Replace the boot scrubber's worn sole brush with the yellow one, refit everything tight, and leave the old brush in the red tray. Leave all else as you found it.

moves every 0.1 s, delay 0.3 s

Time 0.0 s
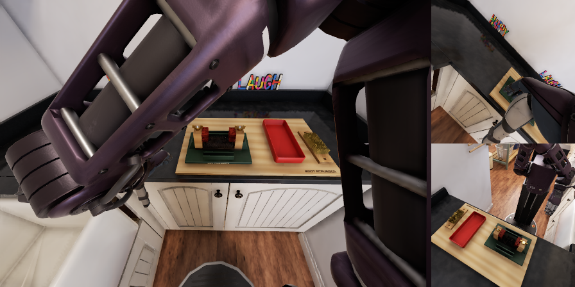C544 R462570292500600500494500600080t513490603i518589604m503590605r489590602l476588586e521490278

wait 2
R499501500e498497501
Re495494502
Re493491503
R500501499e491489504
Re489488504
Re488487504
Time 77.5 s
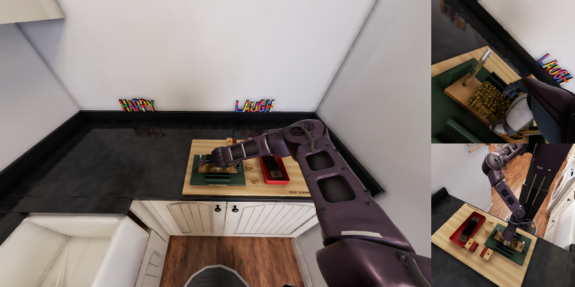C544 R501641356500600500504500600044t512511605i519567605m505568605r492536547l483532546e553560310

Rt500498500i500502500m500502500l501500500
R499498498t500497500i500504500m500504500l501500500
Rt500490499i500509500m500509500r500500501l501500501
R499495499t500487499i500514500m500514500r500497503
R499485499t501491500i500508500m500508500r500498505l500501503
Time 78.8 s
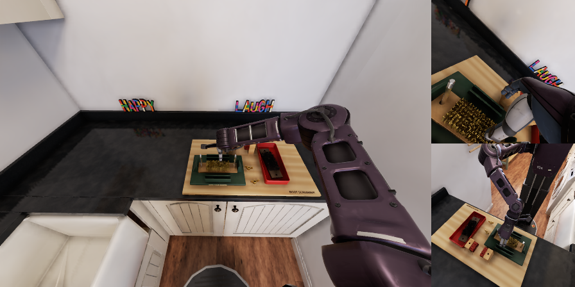C544 R505624364500600500504500600069t513498604i519580606m505580606r492534554l482532549e557549309

R520499539
R516504532
R511508522
R506508511
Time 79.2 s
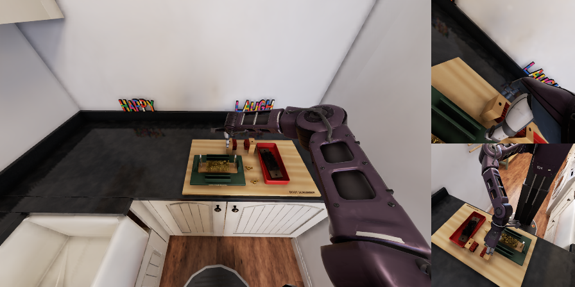C544 R514620381499600500504500600069t513498604i519580606m505580606r492534555l482532550e555550310

R501506503
R499503499
R499502499
hold
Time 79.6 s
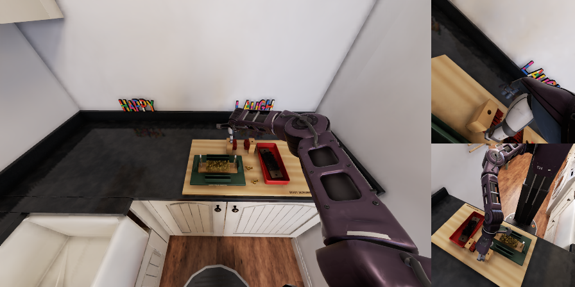C544 R519623389499600500504500600069t513498604i519580606m505580606r492534555l482532550e551555310

hold
hold
R499511498500500499500
R499523498
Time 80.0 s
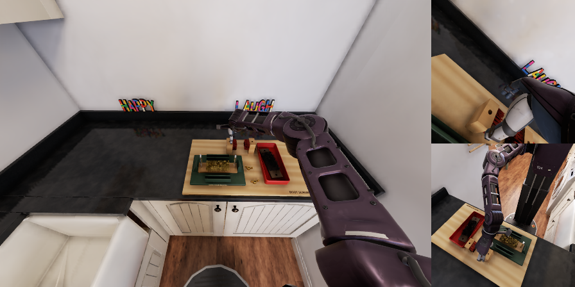C544 R519624389500600500504500600069t513498604i519580606m505580606r492534555l482532550e550557311

R498528498
R498524499
R499515499
R499508499
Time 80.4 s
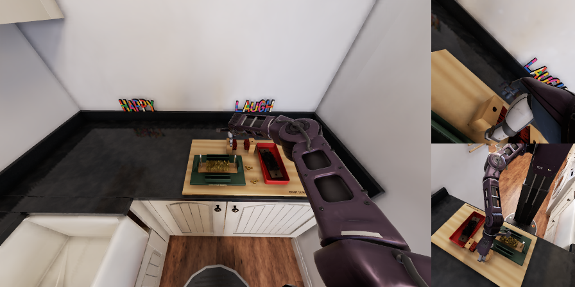C544 R519630389500600500504500600069t513498604i519580606m505580606r492534555l482532550e549559311

hold
hold
hold
hold
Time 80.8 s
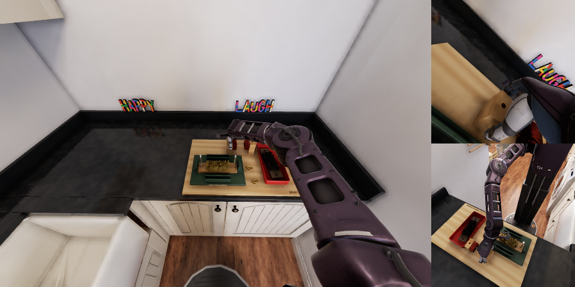C544 R519636389500600500504500600069t513498604i519580606m505580606r492534555l482532550e547565311

Rt500506500i501496500m500496500
hold
Rt500505500i500496500m500495500
Rt500505500i500496500m500495500
Rt500505500i500496500m500495500
Rt500505500i500496500m500495500
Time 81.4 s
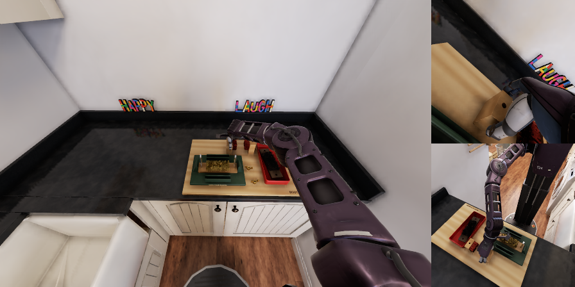C544 R519636389500600500504500600060t513503604i520576606m505576606r492534555l482532550e547565311

Rt499500500i500496500m501500500
Ri500496500
Rt500508500i500498500m500496499
Rt502524497i499492499m499489498r500500498l500500498
Rt503537491i498485498m499483496
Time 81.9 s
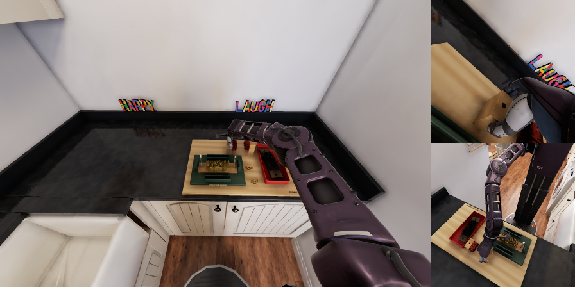C544 R519636389500600500504500600053t513506604i520572606m505572606r492534555l482532550e547565311

Rt504538489i498482497m500481495r500500497l501500498
Rt503538489i499479497m500479495l501501498
R499495499r499500498
R499489499r499500498l500500498
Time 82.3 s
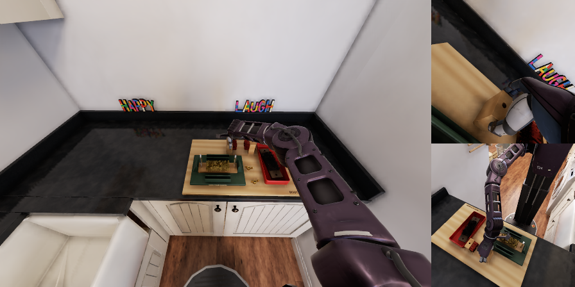C544 R519636389500600500504500600049t513509604i520571605m505572605r492534554l482533549e547565310

R498474497t503538488i498480497r500500498l500500498
R495461494
R490451490r500501498l500500498
R484452485
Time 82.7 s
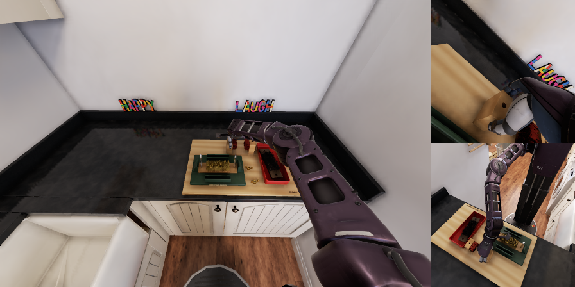C544 R519635389500600500504500600049t513509605i520571605m506571605r492534551l483533547e547564310

R478455479
R472461475r500501498l500501499e500467497
R468467471
R465473467
